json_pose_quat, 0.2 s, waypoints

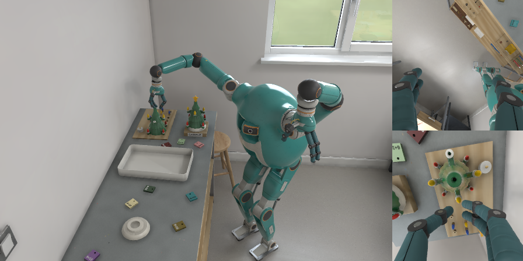R 414 -536 151, 2 -3 -100, 69 -73 4, 15, tips 0 -17 146, 12 16 147, -12 15 146. L 358 513 434, 0 0 -100, 0 -100 0, 126, tips 0 75 145, 12 -74 147, -12 -74 147. Base. Camera 1214 1164 1180, -45 -71 -55, -84 55 -3
{"right": {"position": [0.414, -0.536, 0.151], "rotation": [0.018, 0.929, 0.370, 0.005], "gripper": 0.015, "thumb": [0.000, -0.017, 0.146], "index": [0.012, 0.016, 0.147], "middle": [-0.012, 0.015, 0.146]}, "left": {"position": [0.358, 0.513, 0.434], "rotation": [0.000, 1.000, 0.001, 0.000], "gripper": 0.126, "thumb": [0.000, 0.075, 0.145], "index": [0.012, -0.074, 0.147], "middle": [-0.012, -0.074, 0.147]}, "base": [0.000, 0.000, 0.000]}

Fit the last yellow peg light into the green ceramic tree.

{"right": {"position": [0.394, -0.562, 0.143], "rotation": [0.018, 0.920, 0.391, 0.005], "index": [0.012, 0.016, 0.146], "middle": [-0.012, 0.015, 0.147]}}
